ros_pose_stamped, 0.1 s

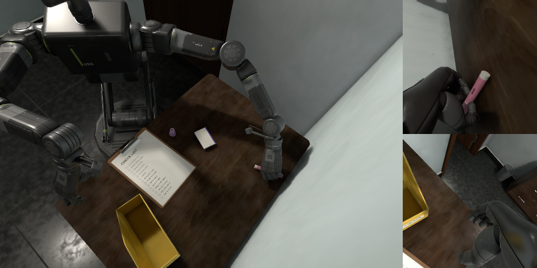R 616 1 159, -17 17 -97, 79 -56 -24, 66, tips 14 6 124, 21 87 125, 4 87 125, -13 87 121, -28 90 109. L 582 674 2, 25 43 -87, -84 53 3, 7, tips 17 -30 107, 18 -60 108, 6 -43 74, -10 -40 66, -22 -39 59. Camera 850 285 903, -47 12 -88, 12 99 7
right_pose: {position: {x: 0.6158, y: 0.0007, z: 0.1589}, orientation: {x: -0.882, y: -0.455, z: 0.036, w: 0.116}}
right_gripper: {position: 0.0658}
right_thumb: {thumb_x: 0.0145, thumb_y: 0.0061, thumb_z: 0.1239}
right_index: {index_x: 0.0208, index_y: 0.0870, index_z: 0.1255}
right_middle: {middle_x: 0.0040, middle_y: 0.0869, middle_z: 0.1248}
right_ring: {ring_x: -0.0127, ring_y: 0.0874, ring_z: 0.1214}
right_little: {little_x: -0.0277, little_y: 0.0896, little_z: 0.1087}
left_pose: {position: {x: 0.5823, y: 0.6741, z: 0.0021}, orientation: {x: -0.463, y: 0.848, z: 0.136, w: 0.220}}
left_gripper: {position: 0.0068}
left_thumb: {thumb_x: 0.0173, thumb_y: -0.0297, thumb_z: 0.1068}
left_index: {index_x: 0.0184, index_y: -0.0595, index_z: 0.1082}
left_middle: {middle_x: 0.0063, middle_y: -0.0435, middle_z: 0.0741}
left_ring: {ring_x: -0.0098, ring_y: -0.0404, ring_z: 0.0658}
left_little: {little_x: -0.0215, little_y: -0.0390, little_z: 0.0594}

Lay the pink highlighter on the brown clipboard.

right_pose: {position: {x: 0.6157, y: 0.0005, z: 0.1591}, orientation: {x: -0.882, y: -0.455, z: 0.036, w: 0.116}}
right_gripper: {position: 0.0660}
right_thumb: {thumb_x: 0.0146, thumb_y: 0.0063, thumb_z: 0.1237}
right_index: {index_x: 0.0209, index_y: 0.0868, index_z: 0.1255}
right_middle: {middle_x: 0.0040, middle_y: 0.0867, middle_z: 0.1248}
right_ring: {ring_x: -0.0127, ring_y: 0.0874, ring_z: 0.1211}
right_little: {little_x: -0.0276, little_y: 0.0897, little_z: 0.1087}
left_pose: {position: {x: 0.5838, y: 0.6745, z: -0.0018}, orientation: {x: -0.462, y: 0.848, z: 0.140, w: 0.219}}
left_gripper: {position: 0.0013}
left_thumb: {thumb_x: 0.0173, thumb_y: -0.0337, thumb_z: 0.1068}
left_index: {index_x: 0.0184, index_y: -0.0545, index_z: 0.1082}
left_middle: {middle_x: 0.0058, middle_y: -0.0435, middle_z: 0.0742}
left_ring: {ring_x: -0.0098, ring_y: -0.0405, ring_z: 0.0663}
left_little: {little_x: -0.0209, little_y: -0.0390, little_z: 0.0595}
